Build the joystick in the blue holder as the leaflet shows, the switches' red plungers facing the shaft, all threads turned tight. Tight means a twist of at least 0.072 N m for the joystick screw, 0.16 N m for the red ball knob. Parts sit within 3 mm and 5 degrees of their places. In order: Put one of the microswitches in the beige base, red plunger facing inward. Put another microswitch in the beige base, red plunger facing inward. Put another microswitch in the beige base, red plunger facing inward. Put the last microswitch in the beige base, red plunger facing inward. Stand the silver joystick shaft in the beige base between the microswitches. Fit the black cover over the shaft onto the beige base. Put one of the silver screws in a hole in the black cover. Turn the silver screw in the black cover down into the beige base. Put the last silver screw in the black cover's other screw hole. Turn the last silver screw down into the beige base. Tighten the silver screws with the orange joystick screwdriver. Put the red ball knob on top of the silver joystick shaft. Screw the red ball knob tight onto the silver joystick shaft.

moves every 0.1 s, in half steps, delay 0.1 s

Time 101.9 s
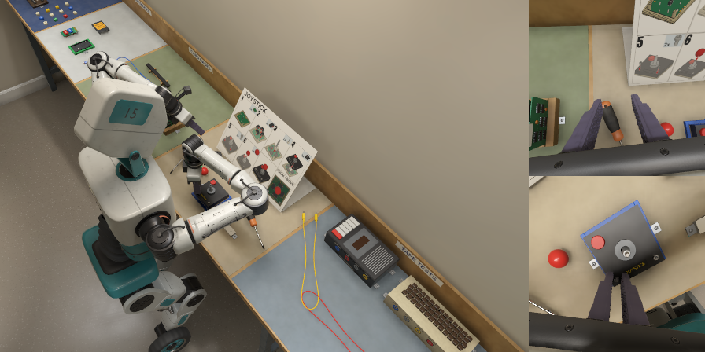C553 R453863499499600500511500401014e507797447 L449841560540588524567490427049e361785587

R500500500502392500500
R500500498500392500500
R500500500500392498500
R500500500500392498500
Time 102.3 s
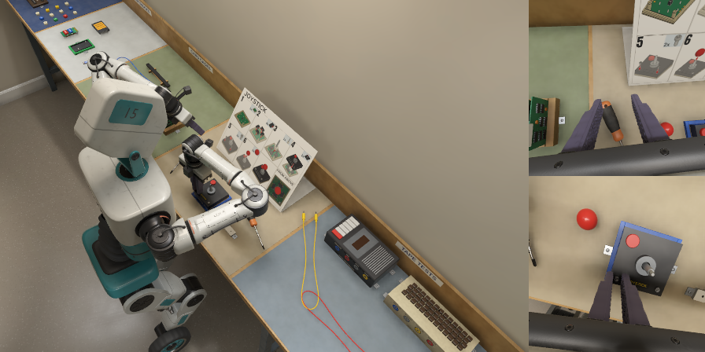C553 R453862499499600500585500448014e507800448 L449841560540588524567490427049e361785587

R500500500500392500500
R500500500500392502500
R502500500500392500500
R502500500502392500500
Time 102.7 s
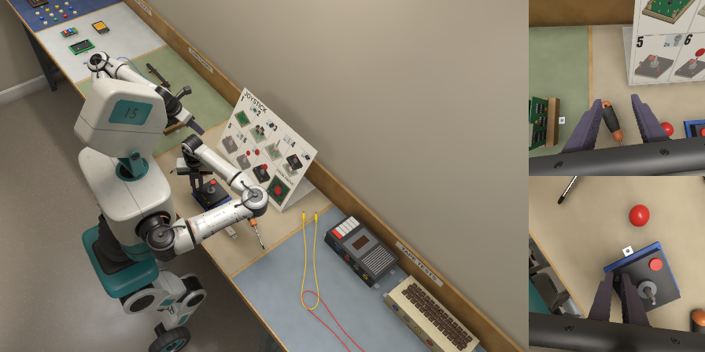C553 R453862499500600499597500526014e507802448 L449841560540588524567490427049e361785587

R500500500500392500500
R500500500500392500500
R498500500500392500500
R500500500500392500500
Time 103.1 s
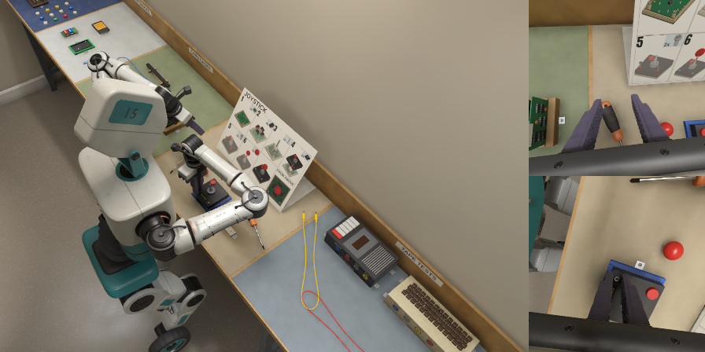C553 R453862499500600500548500588014e507804448 L449841560540588524567490427049e361785587

R500500500500392500500
R500500500500392500500
R500500500500392500500
R500500500500392500500
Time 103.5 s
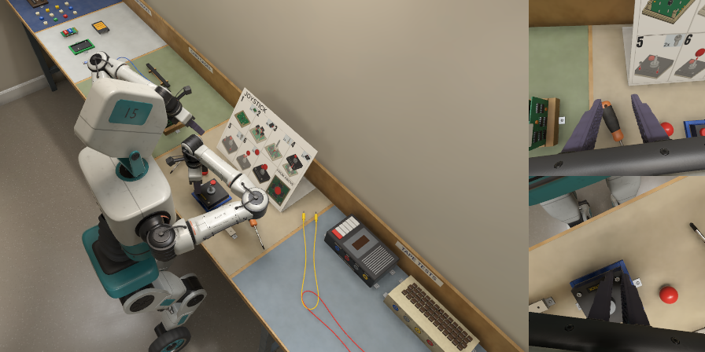C553 R453862499500600500479500598014e507805448 L449841560540588524567490427049e361785587

R500500500502392500500
R500500500502392500500
R500500500500392500500
R500500502500392498500
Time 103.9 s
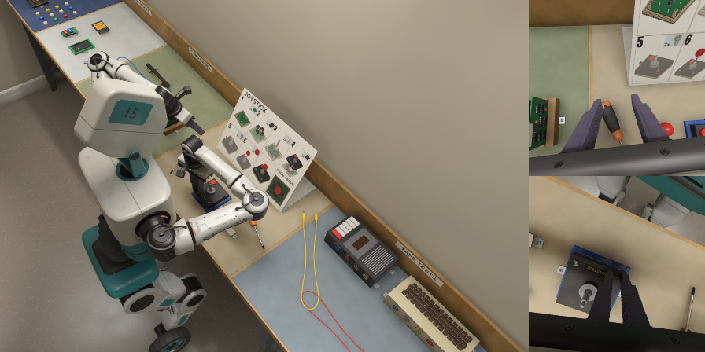C553 R453862499500600501409499543014e507807448 L449841560540588524567490427049e361785587

R500500502500392498500
R500500500500392500500
R500500500500398500486
R500500500500432500500
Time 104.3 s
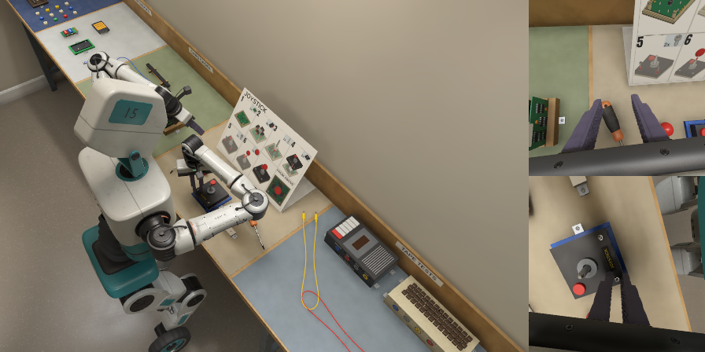C553 R453862499499600500407500464014e507808448 L449841560540588524567490427049e361785587

R500500500500468500500
hold
hold
hold
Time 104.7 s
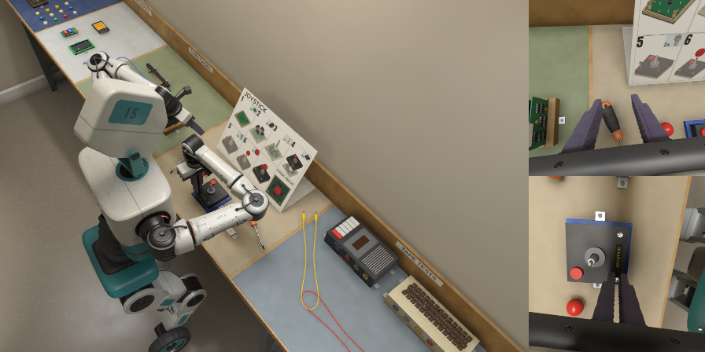C553 R453862499499600500418499443007e507808448 L449841560540588524567490427049e361785587

R500500500500544500500
R500500500500590500500
R500500500500606500500
R500500500500608500500
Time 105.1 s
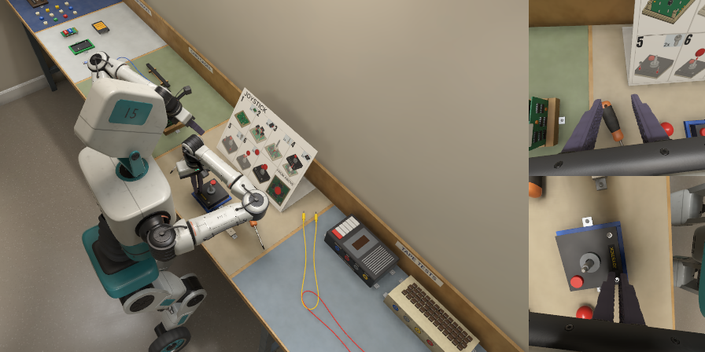C553 R453862499499600500404500473007e507808448 L449841560540588524567490427049e361785587

R500500500500608500500
R500500500500608500500
R500500500500608500500
R500500500500608500500
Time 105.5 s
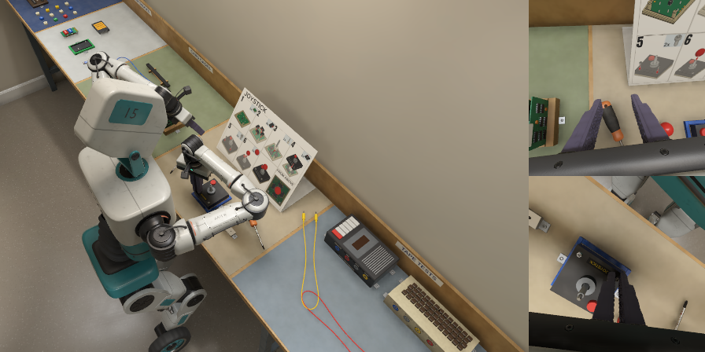C553 R453862499500600501414500551007e507806448 L449841560540588524567490427049e361785587

R500500500500608500500
R500500500500608502500
R500500500500608502500
R500500498498608500500
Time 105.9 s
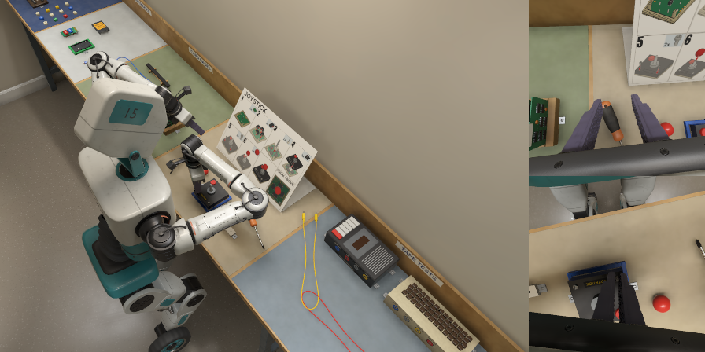C553 R453862499500600501478500598007e507805448 L449841560540588524567490427049e361785587

R500500498498608500500
R500500500500608500500
R500500500500608500500
R500500500500608500500
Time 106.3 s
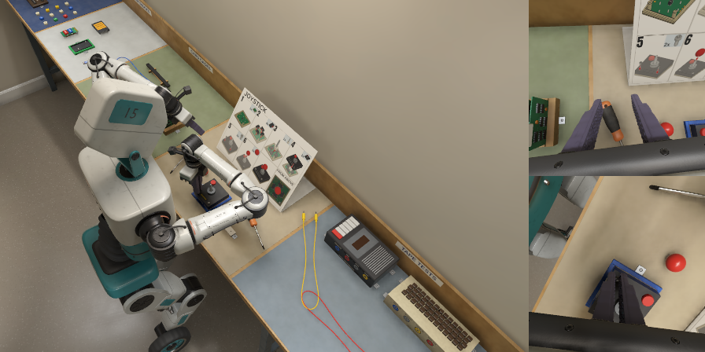C553 R453862499500600500564500577007e507803448 L449841560540588524567490427049e361785587

R500500500500608500500
R500500500500608500500
R500500500500608500500
R500500500500608500500
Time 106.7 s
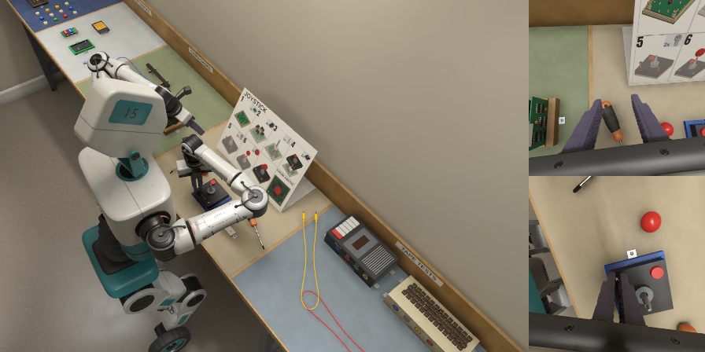C553 R453862499500600499600500506007e507802448 L449841560540588524567490427049e361785587

R500500500500608500500e502486496
R500500500500608500500
R500500500500608500500
R500500500500608500500
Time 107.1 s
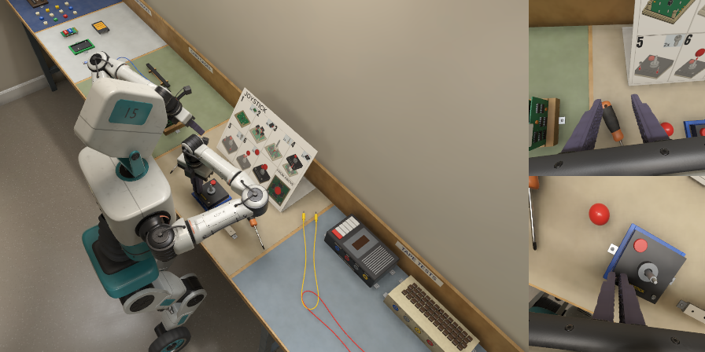C553 R453862499500600500580500440007e507800447 L449841560540588524567490427049e361785587

R500500500500608500500
R500500500500608500500
R500500500500608500500
R500502500500600500510
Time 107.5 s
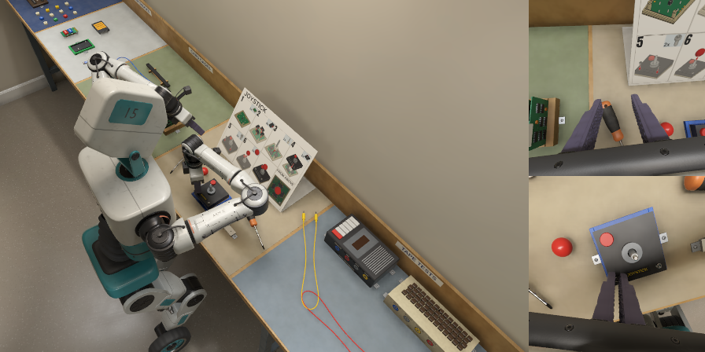C553 R453862499500600500501500400007e507797447 L449841560540588524567490427049e361785587

R500500500500568500506
R500500500500532500500
R500500500500510500500
R500500500500496500500
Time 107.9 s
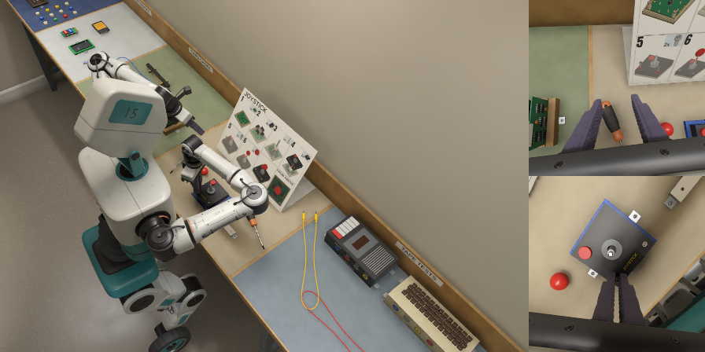C553 R453863499500600500459500409017e507796447 L449841560540588524567490427049e361785587

R500500500500456500500
R500500500500414500500
R500500500500394500500
R500500500500392500500
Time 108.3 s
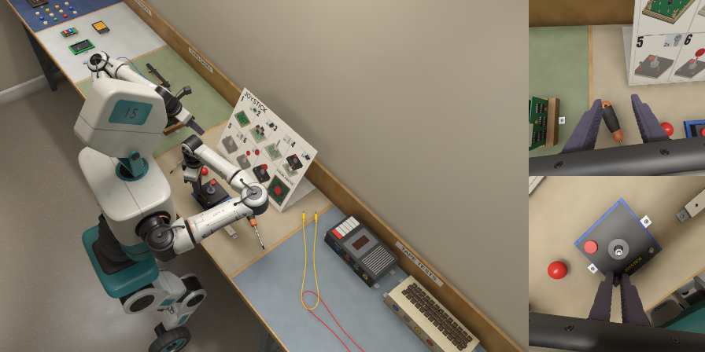C553 R453863499500600500490500400013e507797447 L449841560540588524567490427049e361785587

R500500500500392500500
R500500500500392500500
R500500500500392500500
R500500500500392500500
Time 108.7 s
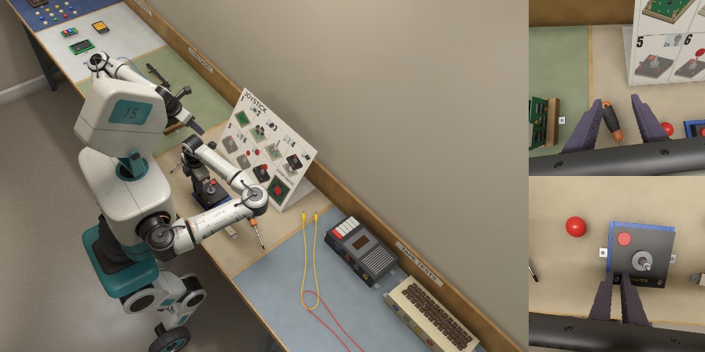C553 R453862499500600500573500432013e507800447 L449841560540588524567490427049e361785587

R500500500500392500500
R500500500502392500500
R500500500502392500500
R500500500500392500500
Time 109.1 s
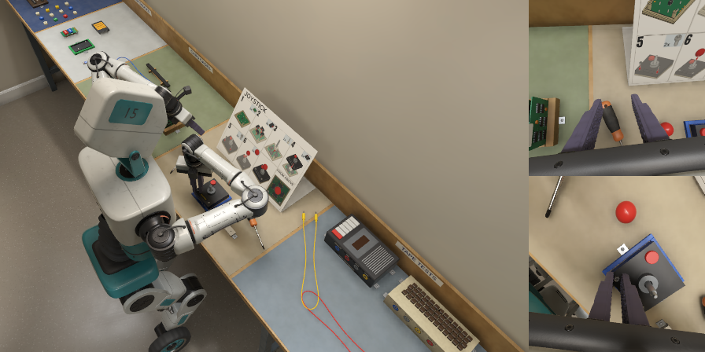C553 R453863499500600500600500496013e507802448 L449841560540588524567490427049e361785587

R500500500500392500500
R500500500500392500500
R500500500500392500500
R500500502500392500500
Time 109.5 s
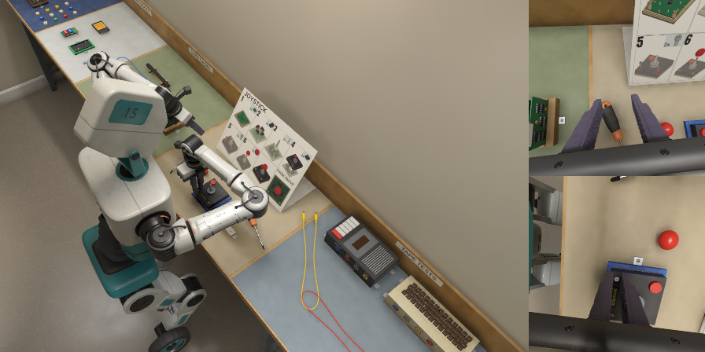C553 R453862499500600500564500577013e507804448 L449841560540588524567490427049e361785587

R500500500500392500500
R500500500500392500500
R500500500500392500500
R500500500500392500500
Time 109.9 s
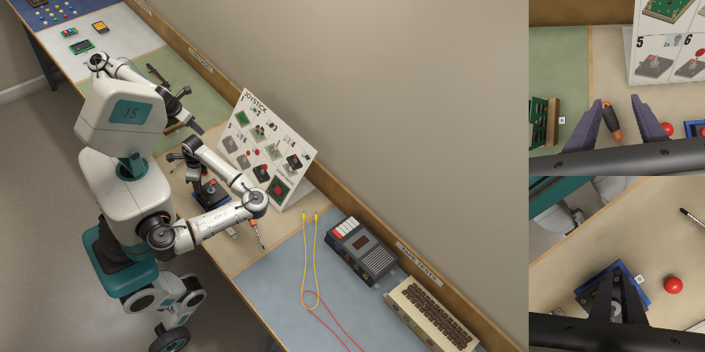C553 R453862499500600500498500600013e507805448 L449841560540588524567490427049e361785587

R500500500502392500500
R500500500502392500500
R500500500500392498500
R500498500500392498500
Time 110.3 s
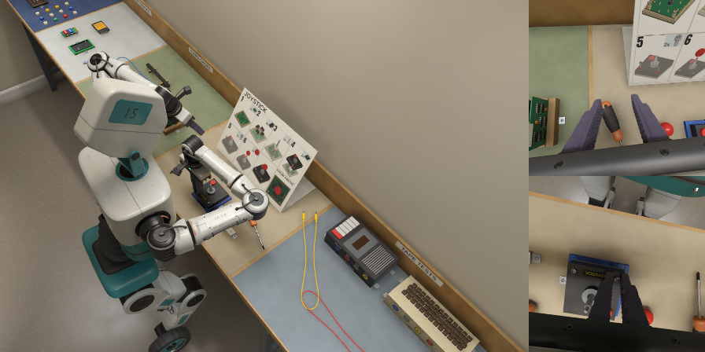C553 R453862499500600501420499560013e507807448 L449841560540588524567490427049e361785587

R500498500500392500500
R500500500500392500500
R500500500500392500500
R500500500500398500486
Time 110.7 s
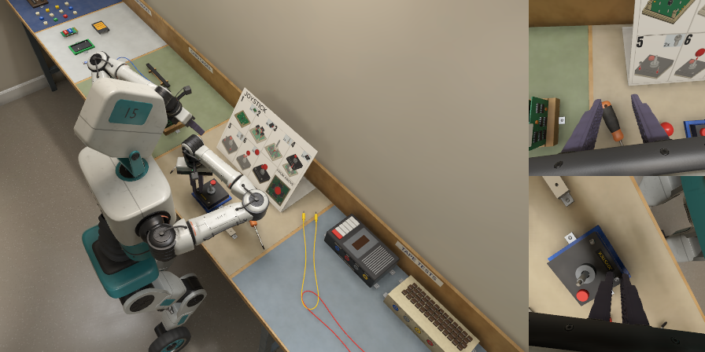C553 R453862499500600500402500483013e507808448 L449841560540588524567490427049e361785587

R500500500500432500500
R500500500500468500500
hold
hold
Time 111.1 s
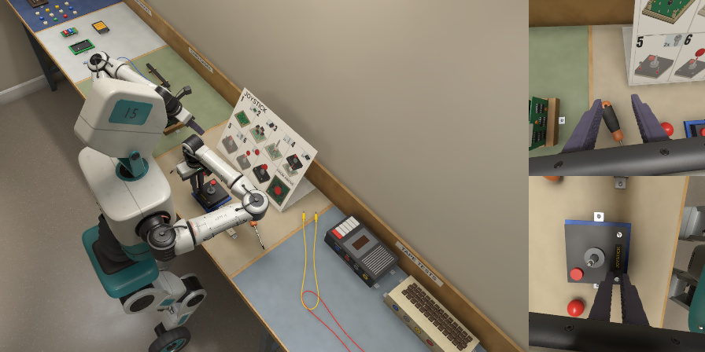C553 R453862499499600500418499443008e507808448 L449841560540588524567490427049e361785587

hold
hold
hold
R500500500500544500500
R500500500500590500500
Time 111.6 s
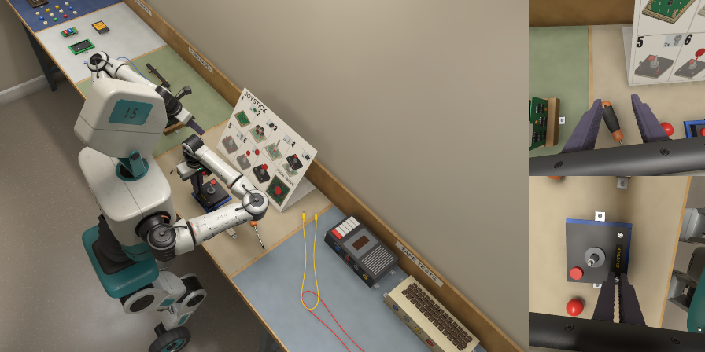C553 R453862499499600500418499443007e507808448 L449841560540588524567490427049e361785587

R500500500500606500500
R500500500500608500500
R500500500500608500500
R500500500500608500500
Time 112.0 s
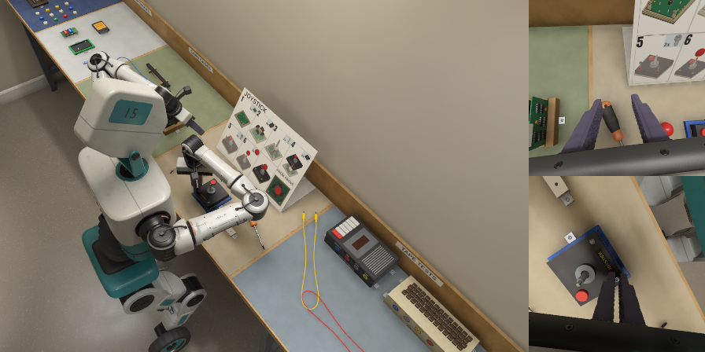C553 R453862499500600500401500513007e507807448 L449841560540588524567490427049e361785587

R500498500500608500500
R500498500500608500500
R500500500500608500500
R500500500500608500500
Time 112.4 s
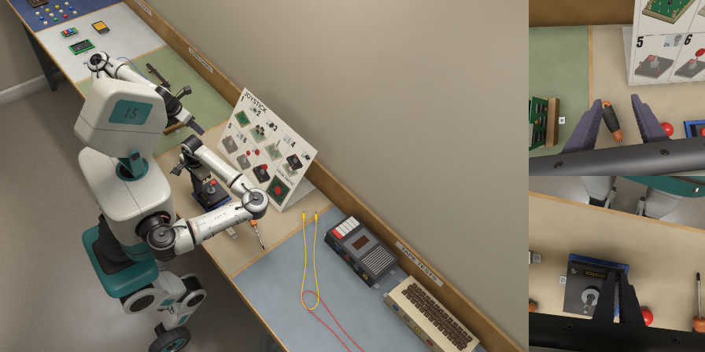C553 R453862499501600500450500586007e507805448 L449841560540588524567490427049e361785587

R500500500500608502500
R500500500500608502500
R500500500500608500500
R500500500500608500500
